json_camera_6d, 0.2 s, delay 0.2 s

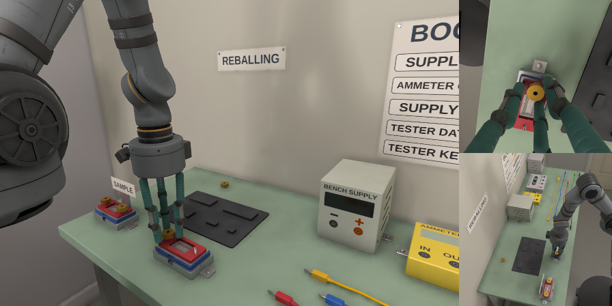R -129 162 578, 4 95 31, -33 -28 90, 34. Base. Camera 384, -4 -95 -31
{"arm": {"position": [-0.129, 0.162, 0.578], "rotation": [-0.942, 0.141, -0.306, -0.334, -0.282, 0.899], "gripper": 0.034}, "base": [0.000, 0.000, 0.000]}

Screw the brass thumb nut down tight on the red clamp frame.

{"arm": {"position": [-0.129, 0.162, 0.578], "rotation": [-0.331, 0.308, -0.892, -0.943, -0.067, 0.327], "gripper": 0.034}, "base": [0.000, 0.000, 0.000]}
